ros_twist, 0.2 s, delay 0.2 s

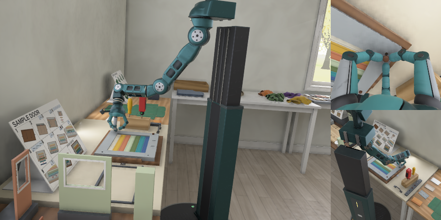R 472 -187 841, 0 0 -100, -34 -94 0, 18, tips 0 -17 136, 15 9 136, -15 9 136. Base. Camera 731 1417 1379, -32 -92 -24, -95 31 7

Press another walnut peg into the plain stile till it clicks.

twist: {linear: {x: 0.000, y: 0.000, z: 0.000}, angular: {x: 0.00, y: 0.00, z: 0.00}}
gripper: {position: 0.010}
thumb: {thumb_x: 0.000, thumb_y: 0.026, thumb_z: 0.000}
index: {index_x: -0.021, index_y: -0.011, index_z: -0.001}
middle: {middle_x: 0.022, middle_y: -0.012, middle_z: 0.000}
cmd_vel: {linear: {x: 0.000, y: 0.000}, angular: {z: 0.00}}
